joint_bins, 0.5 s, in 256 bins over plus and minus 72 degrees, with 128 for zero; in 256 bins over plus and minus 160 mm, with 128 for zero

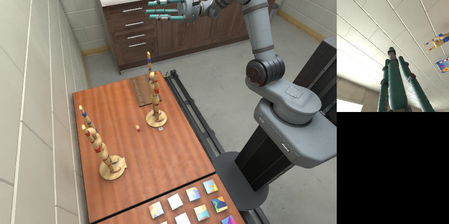R joints 69 18 34 103 60 114 -84, 433 -520 559, 99 0 13, 13 0 -99, 37. Torso joints 825. Base. Camera 672 236 920, -23 -56 -79, -92 38 0

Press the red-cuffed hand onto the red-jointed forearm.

124 125 129 129 127 129 134 89 128 128 128 128
